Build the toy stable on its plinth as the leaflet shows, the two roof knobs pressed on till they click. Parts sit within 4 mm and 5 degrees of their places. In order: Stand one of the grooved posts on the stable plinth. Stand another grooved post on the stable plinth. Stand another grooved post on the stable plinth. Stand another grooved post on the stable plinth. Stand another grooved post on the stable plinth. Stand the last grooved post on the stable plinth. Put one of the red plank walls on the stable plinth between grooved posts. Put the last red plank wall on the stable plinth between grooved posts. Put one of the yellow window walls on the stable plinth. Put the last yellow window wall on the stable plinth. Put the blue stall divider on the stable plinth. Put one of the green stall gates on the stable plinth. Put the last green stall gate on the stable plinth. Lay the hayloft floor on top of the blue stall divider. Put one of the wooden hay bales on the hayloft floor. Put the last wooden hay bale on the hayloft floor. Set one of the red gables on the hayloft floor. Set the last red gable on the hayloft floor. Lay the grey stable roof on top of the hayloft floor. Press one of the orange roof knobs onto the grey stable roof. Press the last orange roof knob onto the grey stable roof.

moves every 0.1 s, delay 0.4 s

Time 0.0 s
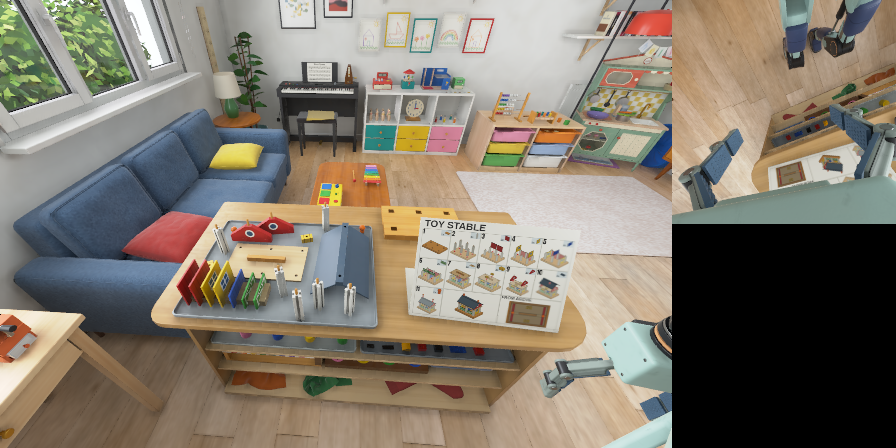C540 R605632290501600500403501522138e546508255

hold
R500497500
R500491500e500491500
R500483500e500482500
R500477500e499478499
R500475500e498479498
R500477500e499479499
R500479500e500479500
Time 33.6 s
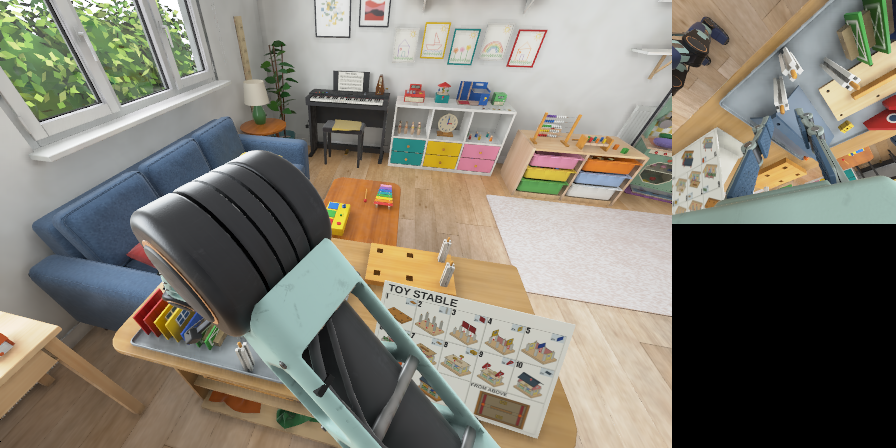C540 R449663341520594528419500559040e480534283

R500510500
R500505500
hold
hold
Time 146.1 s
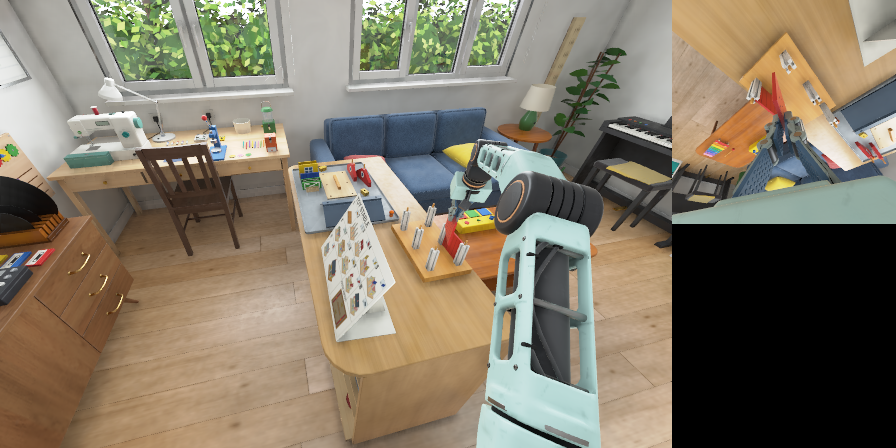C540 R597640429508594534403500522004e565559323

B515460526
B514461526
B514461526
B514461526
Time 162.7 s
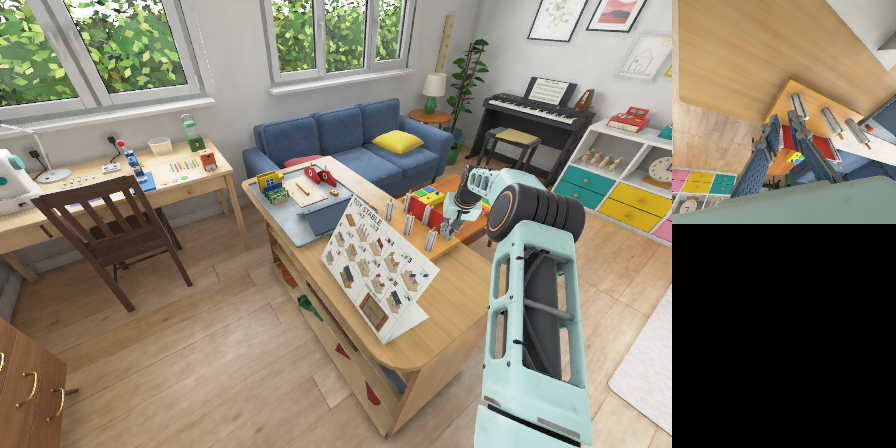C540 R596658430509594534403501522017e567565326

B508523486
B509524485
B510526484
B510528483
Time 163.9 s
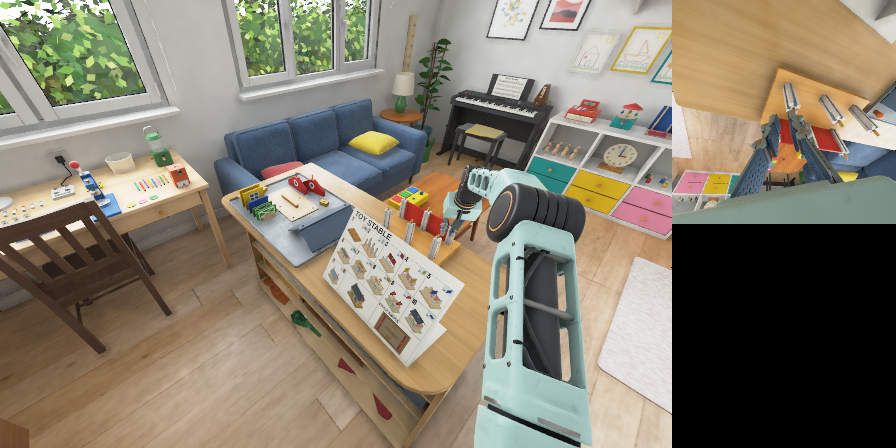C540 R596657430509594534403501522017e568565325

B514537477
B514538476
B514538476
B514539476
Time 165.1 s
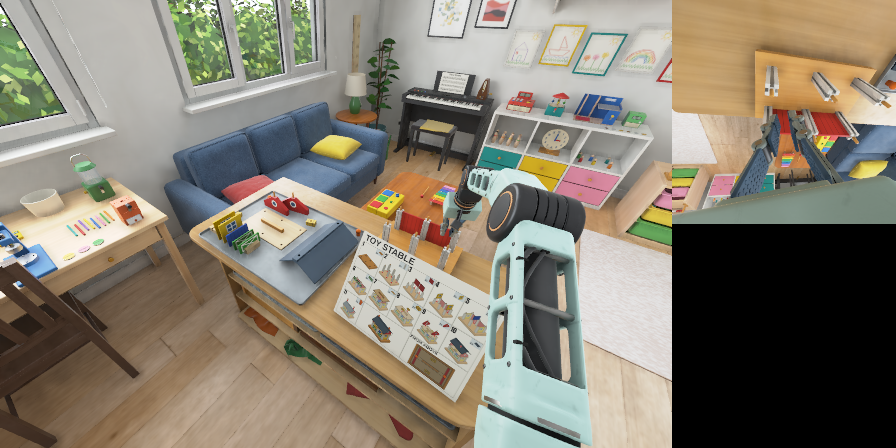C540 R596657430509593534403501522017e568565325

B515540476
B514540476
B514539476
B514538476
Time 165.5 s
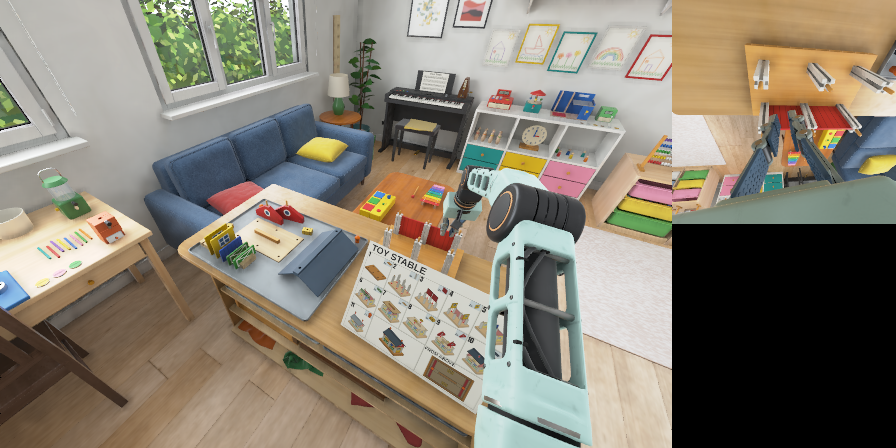C540 R596657430509593534403501522017e568565325

B514538476
B514536477
B514536478
B513535478
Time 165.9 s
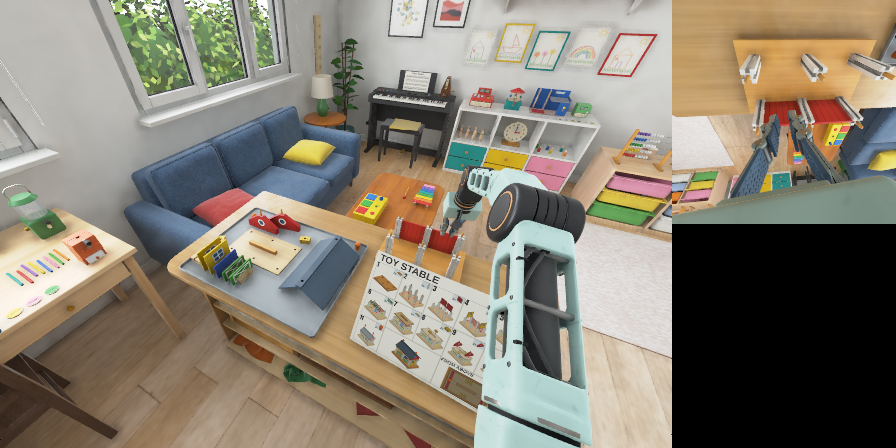C540 R596657430509593534403501522017e568565325

B512535479
B512533480
B512532480
B511530481
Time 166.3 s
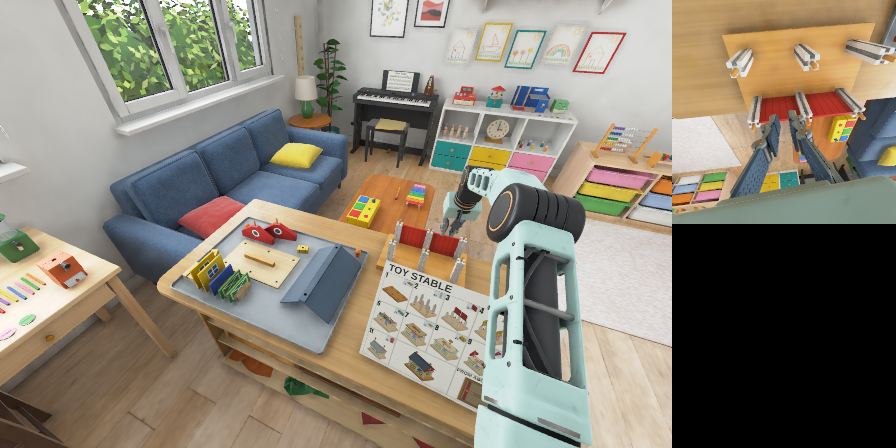C540 R596657430509594534403501522017e568565325

B511530482
B510528483
B510527483
B509525484
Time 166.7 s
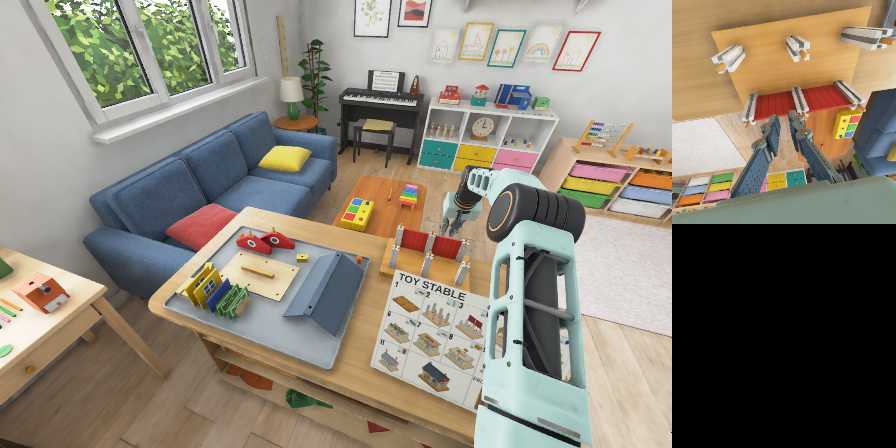C540 R596658430509594534403501522017e568565325

B508524485
B508522487
B507520488
B507518489
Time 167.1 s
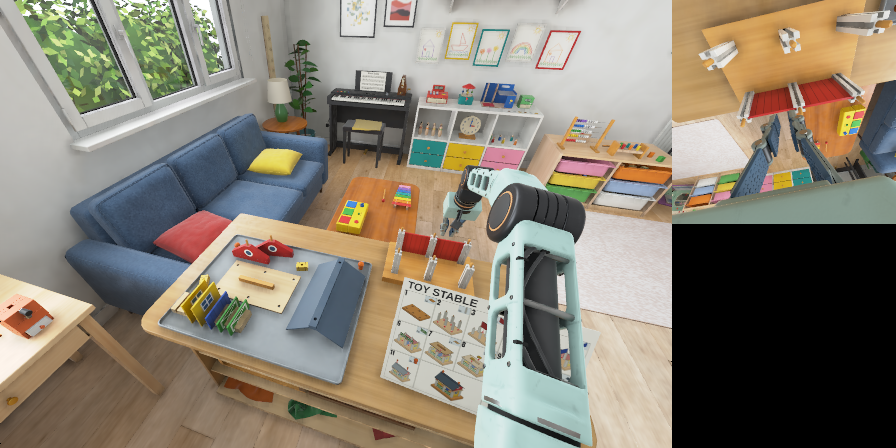C540 R596657430509593534403501522017e568565326

B506517489
B505515490
B505513492
B504512493
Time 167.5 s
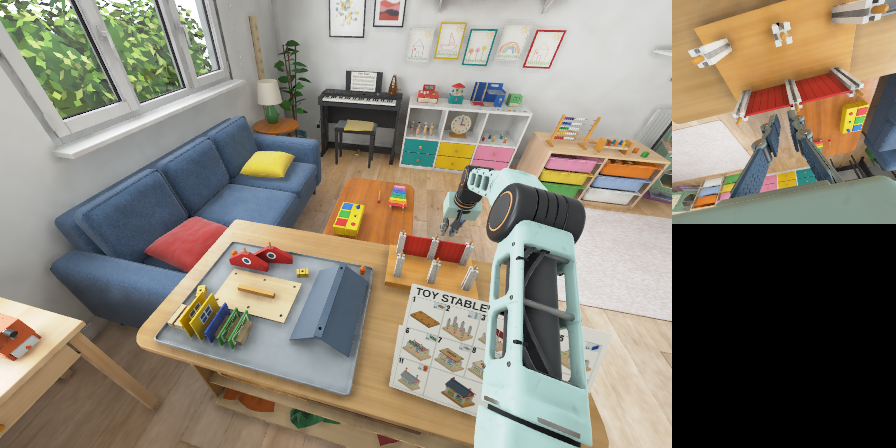C540 R596658430509594534403501522017e567565326

B503510494
B503508495
B502506497
B501504498
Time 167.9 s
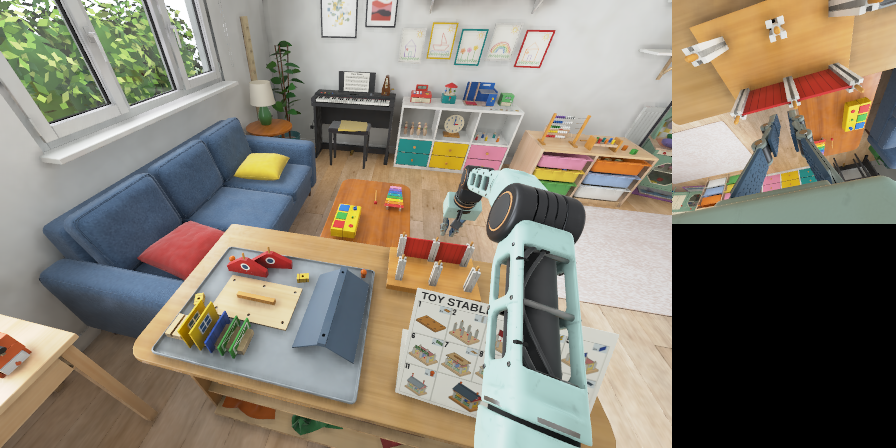C540 R596657430509593534403501522017e567565326

hold
hold
hold
hold
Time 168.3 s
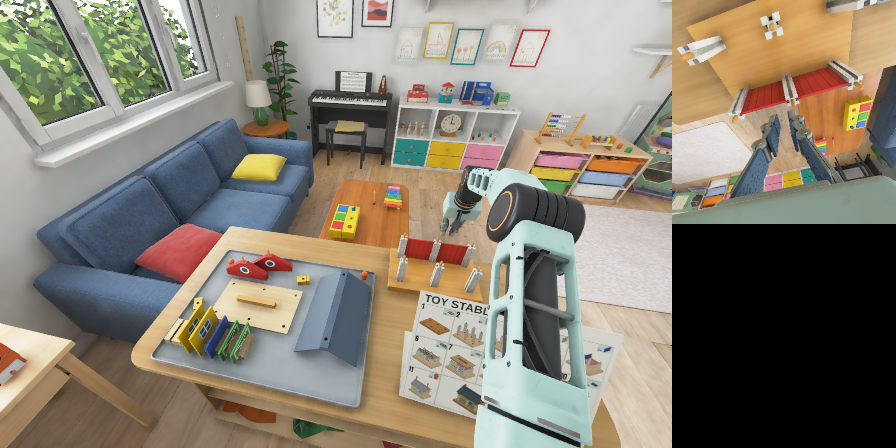C540 R596658430509594534403501522017e567565326

R500499500
R499493500
R496486498
R484479494
R471477489
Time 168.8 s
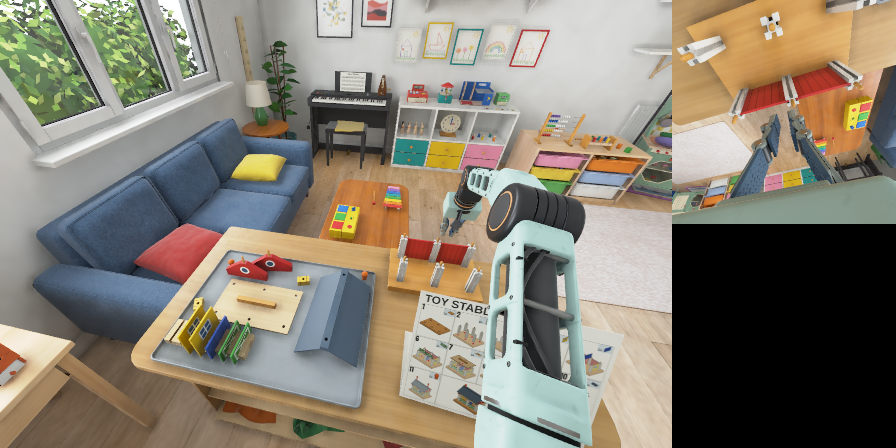C540 R596657430509593534403501522017e567565326

R459484484
R452494481
R450501480
R449502480
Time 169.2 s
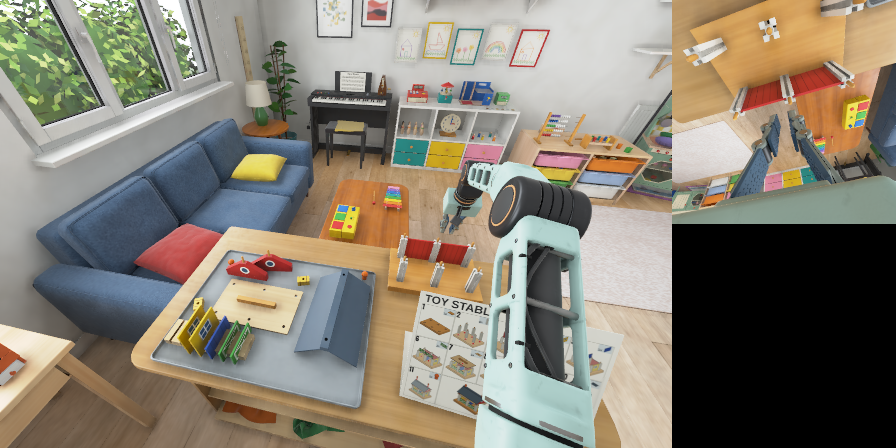C540 R593652429509593535403501523017e565560324

R450502480
R450503480
R450503480
R449503480
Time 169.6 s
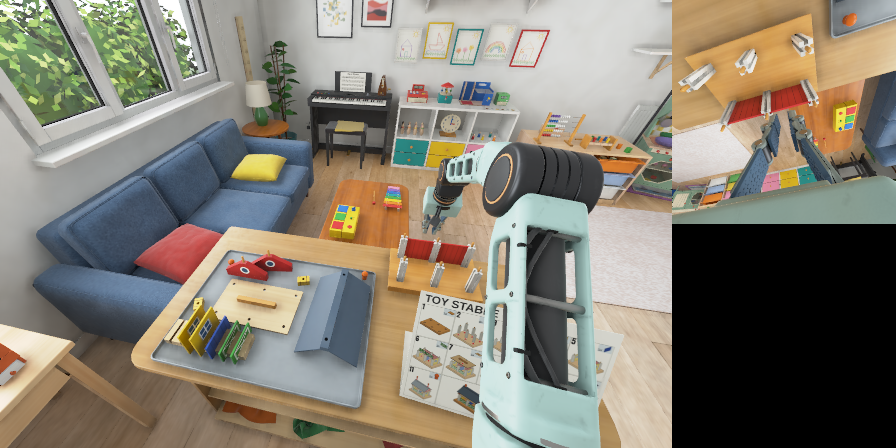C540 R573648421509593535403501522017e555545319

R450503480499500500500
R450503480498500500500
R450502481
R450503481
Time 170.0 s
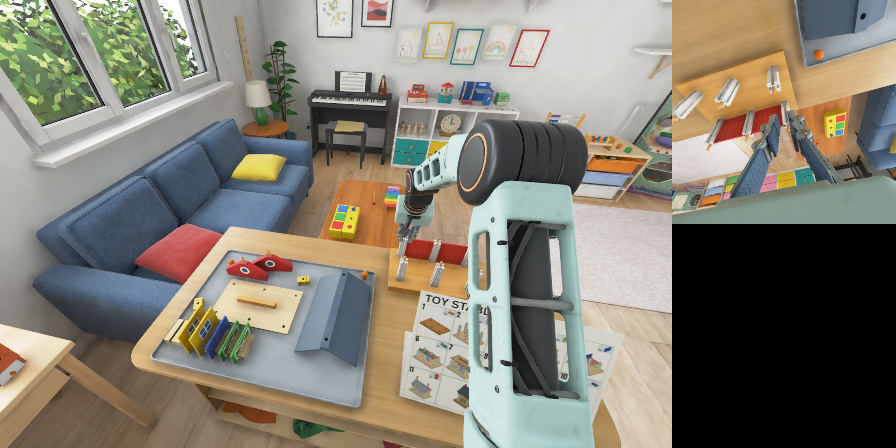C540 R551650413509593535403501522017e542537315

R450503480498499501500
R451503480
R450503481
R449503481499500500500
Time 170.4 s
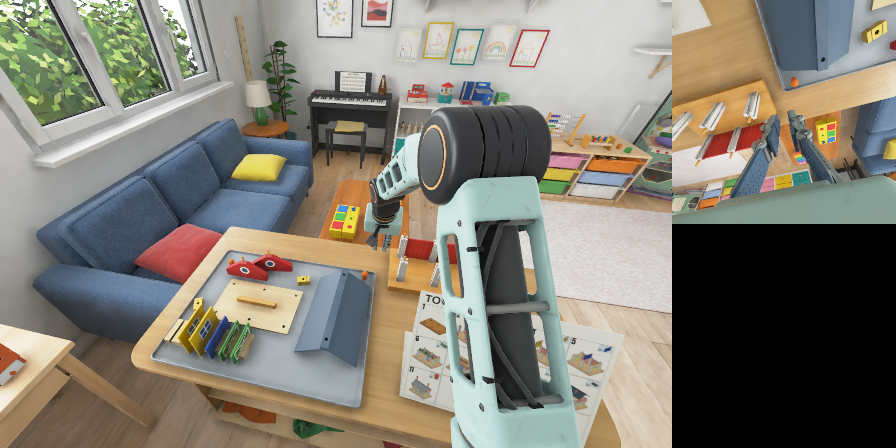C540 R529651404509594534403501522017e529533311

R449503480
R451503480499500500500
R450503480
R450502481498500501500
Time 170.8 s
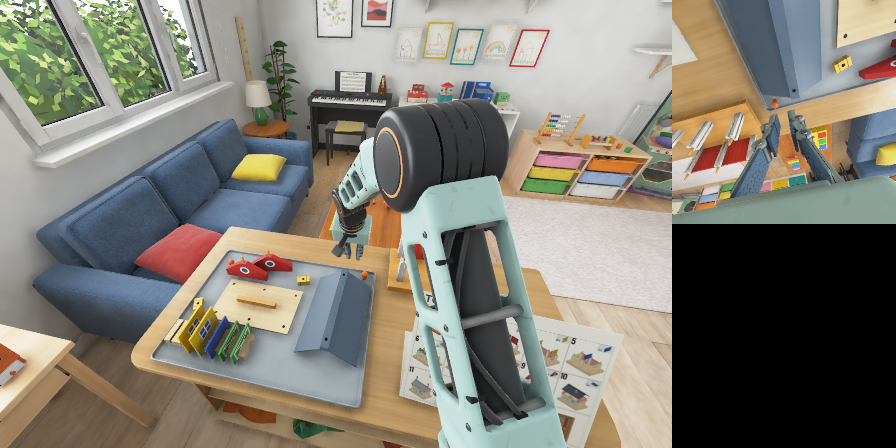C540 R507652396507594533402500522017e517531307

R450503481
R450503481
R450503480499500500500
R449503480
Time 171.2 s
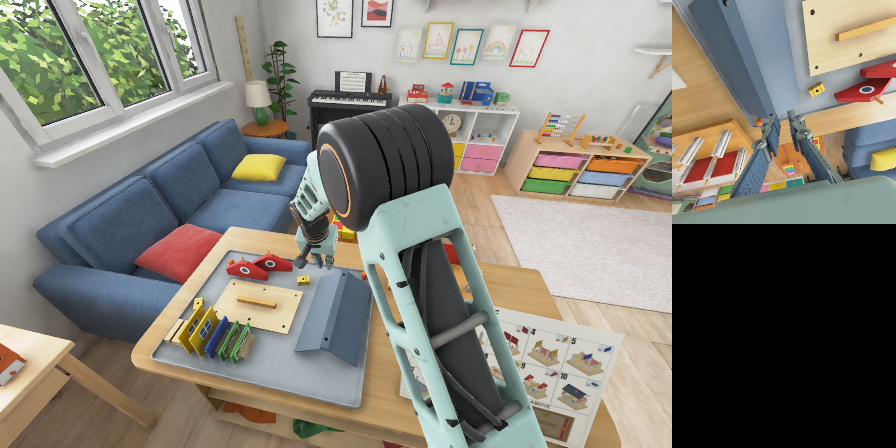C540 R485653387508595531402501522017e504532302

R450504481e480511495
R450503481499499501500e481511495
R450503480
R450503480
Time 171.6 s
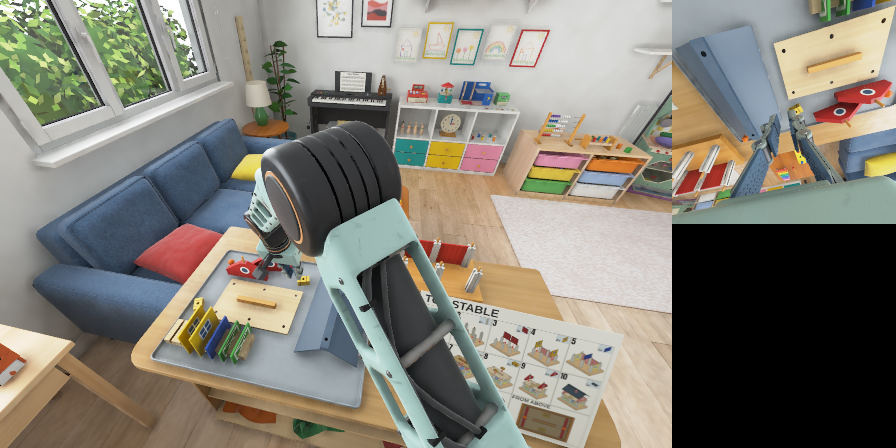C540 R463654378507595529402500522017e494535298

R450503481499500501500
R450503481
R449504481
R449505480
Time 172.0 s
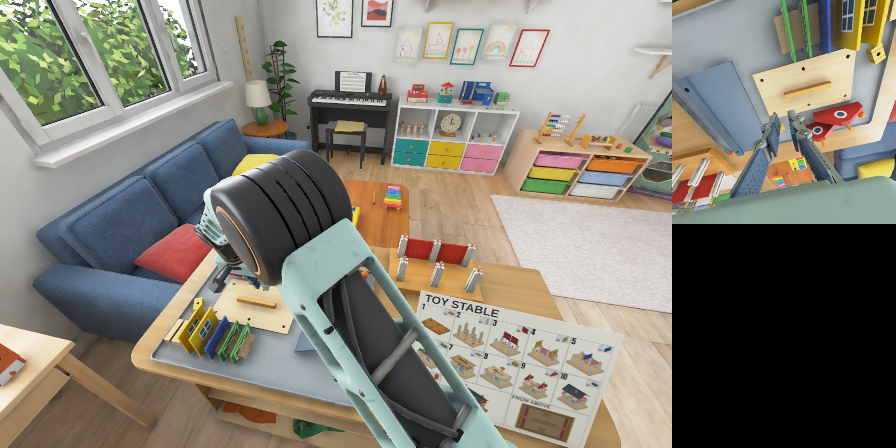C540 R441656370506596528402500521017e484540295

R452510482
R459517484
R472523489
R484525493
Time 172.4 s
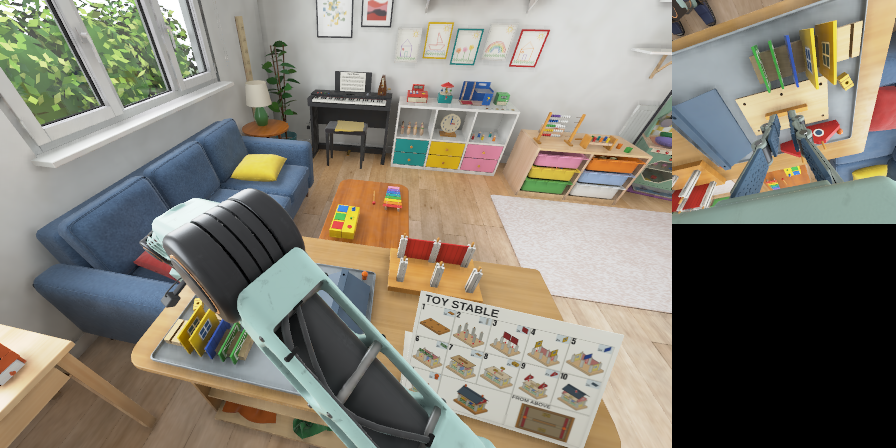C540 R419657361506596527402500522017e473549292

R493520498
R498513500
R500507500
hold
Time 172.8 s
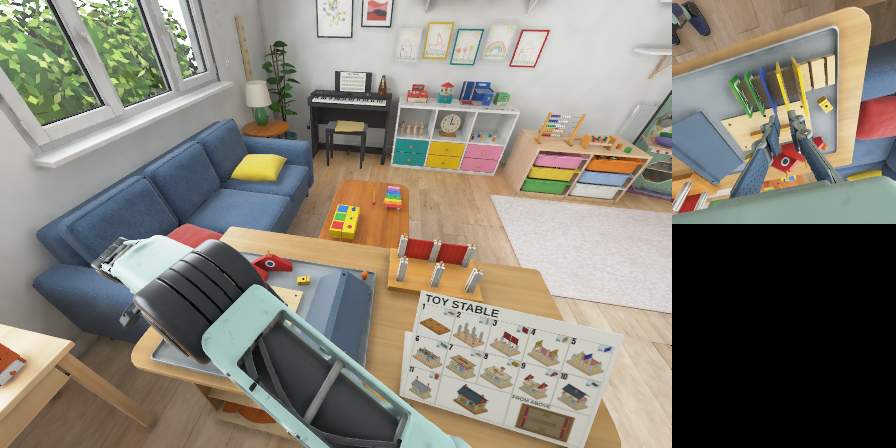C540 R401665354506596527402500522017e463565290

hold
hold
R500505500
R500511500
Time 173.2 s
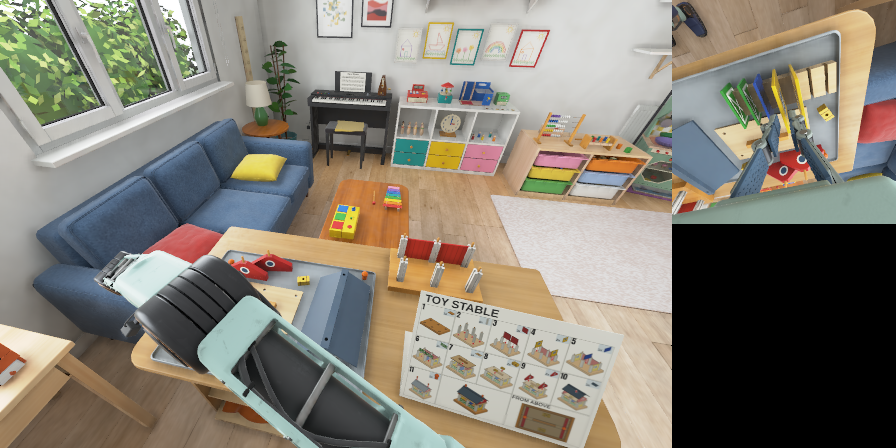C540 R399670354506596527402500521017e462567290

R501517500
R501519500
R500516500
R499510500
hold
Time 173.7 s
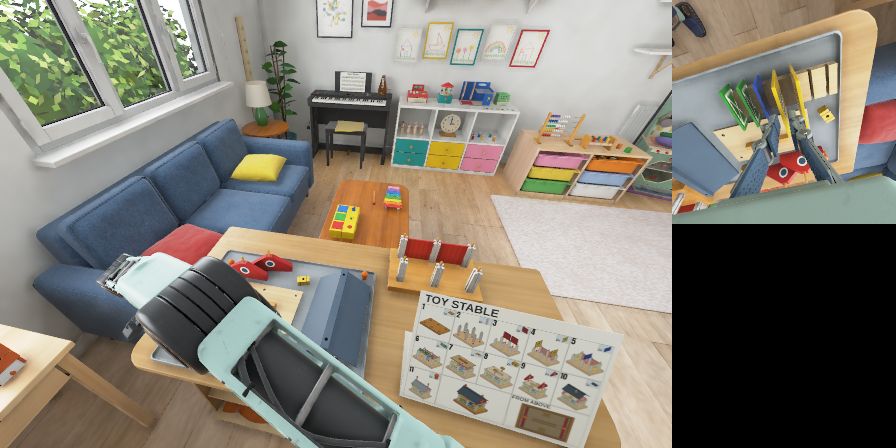C540 R399672354505596527402500521017e461568291

R500500500
R501500500500500500483
hold
R500500500
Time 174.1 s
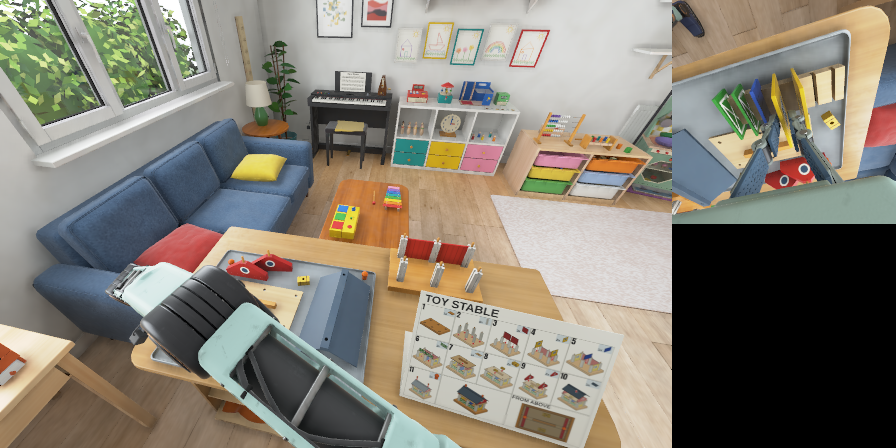C540 R399679354506596527402500521017e460572291

hold
hold
hold
hold
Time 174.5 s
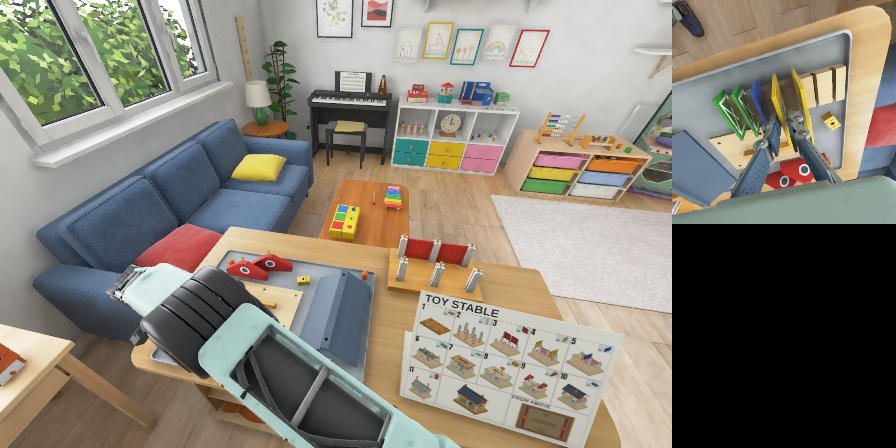C540 R400679354506596527402500521009e460572291

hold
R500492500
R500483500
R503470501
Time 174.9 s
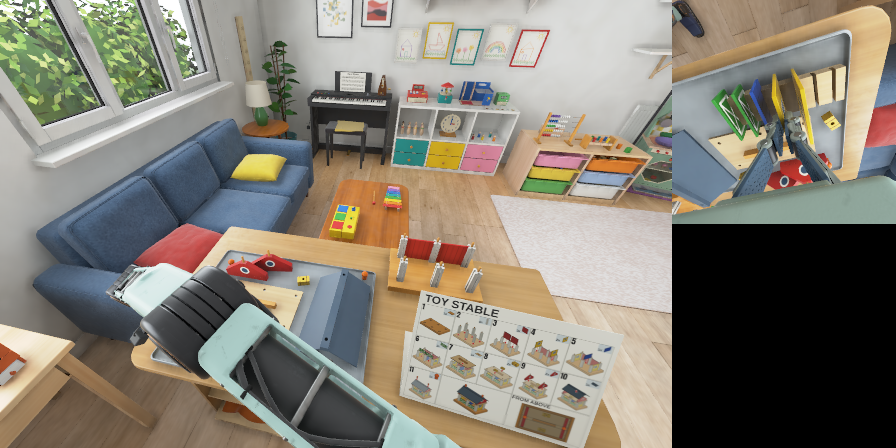C540 R400679354506596527402500521004e460572291

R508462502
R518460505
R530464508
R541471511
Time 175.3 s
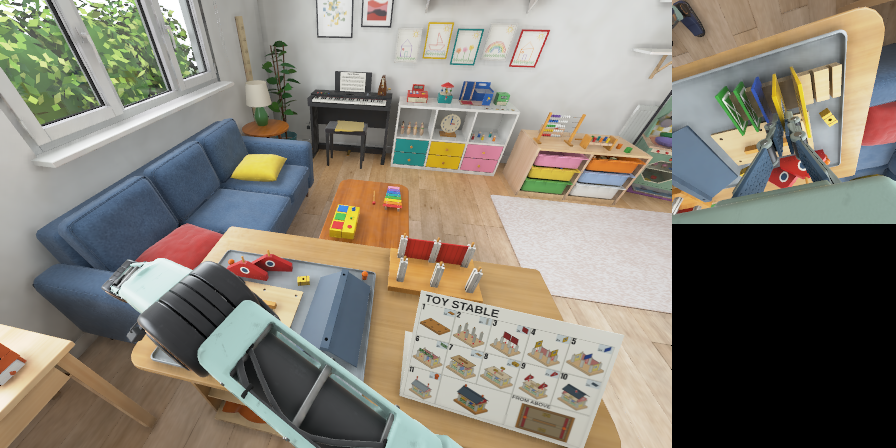C540 R400674354506596527402500521006e461570291

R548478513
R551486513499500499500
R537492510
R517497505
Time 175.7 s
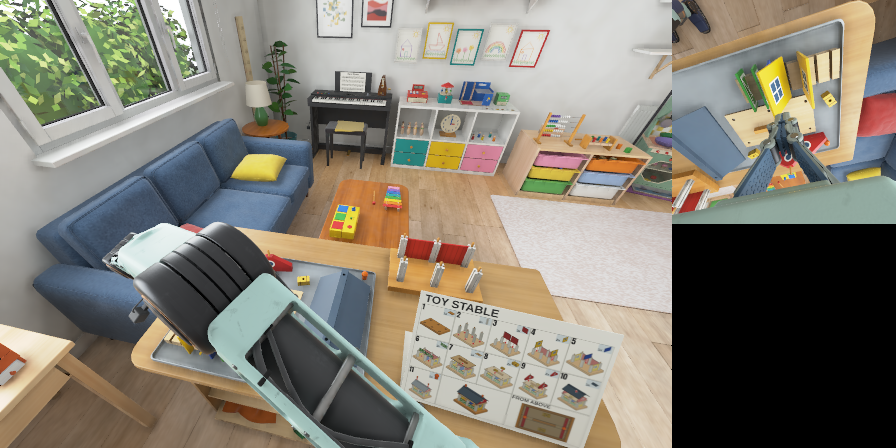C540 R410658356505596528402499521000e467555290

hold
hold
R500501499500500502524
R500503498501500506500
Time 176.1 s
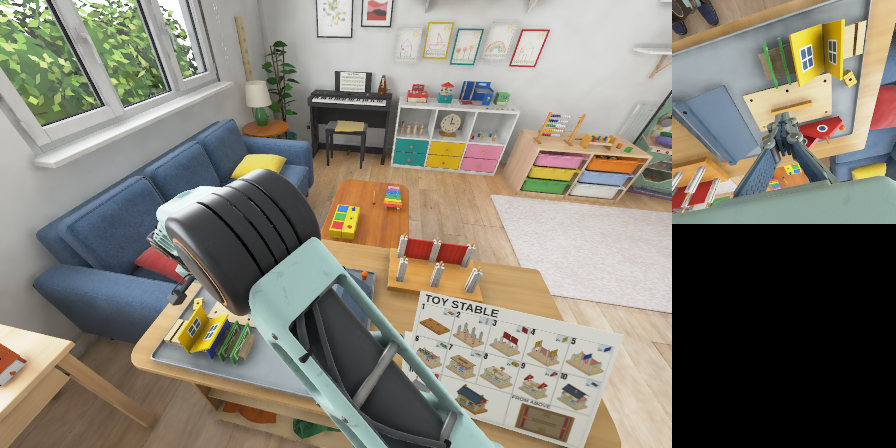C540 R427653361505596527402499521000e478541290

R499507496501499510500
R498511493501499513500
R498513492501499516500
R497513491501499518500
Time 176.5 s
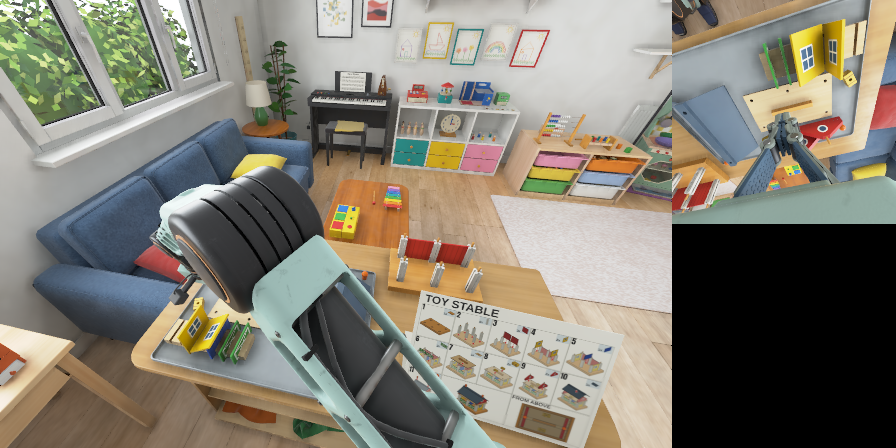C540 R427653361503596527402497521000e479541291

R498513491501499518500
R498513492501498517500
R498514491501498518500
R498514491501499518500
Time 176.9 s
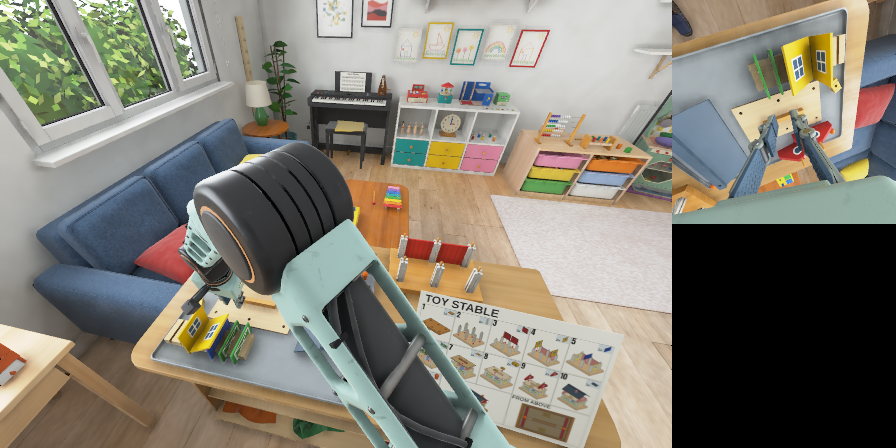C540 R427658358483594529405477519024e485536291

R497513491501499518500
R497513491501498518500
R497513492500498518500
R497512493500498518500
